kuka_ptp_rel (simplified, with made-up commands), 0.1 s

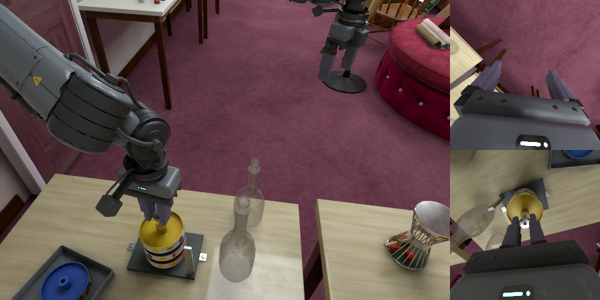R joints 36 22 -51 55 -64 -44 -29, 490 -213 156, 0 0 -100, -83 -56 0, 22. L joints 7 3 13 93 6 -100 -20, 461 362 274, 0 0 -100, 0 100 0, 94. Torso joints 581. Base. Camera 811 -326 627, -55 48 -68, 64 77 3

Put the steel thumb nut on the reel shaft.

R: PTP_REL {A1 0.03, A2 -0.37, A3 -0.35, A4 -0.96, A5 0.94, A6 0.32, A7 -0.78}
R: GRIP(0.0)
